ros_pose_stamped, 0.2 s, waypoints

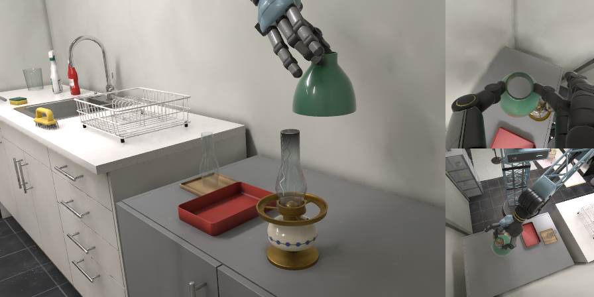R 789 -250 434, 32 -62 -72, -89 -46 1, 50, tips 0 -39 176, 30 96 176, 0 35 178, -30 96 176. Camera 98 -941 529, 50 81 -29, 84 -54 -6
pose: {position: {x: 0.7891, y: -0.2496, z: 0.4341}, orientation: {x: 0.794, y: -0.479, z: 0.319, w: 0.197}}
gripper: {position: 0.0500}
thumb: {thumb_x: 0.0000, thumb_y: -0.0386, thumb_z: 0.1758}
index: {index_x: 0.0303, index_y: 0.0960, index_z: 0.1756}
middle: {middle_x: 0.0000, middle_y: 0.0347, middle_z: 0.1780}
ring: {ring_x: -0.0303, ring_y: 0.0960, ring_z: 0.1756}

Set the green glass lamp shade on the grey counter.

pose: {position: {x: 0.8708, y: -0.2275, z: 0.3700}, orientation: {x: 0.795, y: -0.474, z: 0.324, w: 0.193}}
gripper: {position: 0.0360}
thumb: {thumb_x: 0.0000, thumb_y: -0.0295, thumb_z: 0.1741}
index: {index_x: 0.0303, index_y: 0.0956, index_z: 0.1758}
middle: {middle_x: 0.0000, middle_y: 0.0200, middle_z: 0.1744}
ring: {ring_x: -0.0303, ring_y: 0.0956, ring_z: 0.1758}
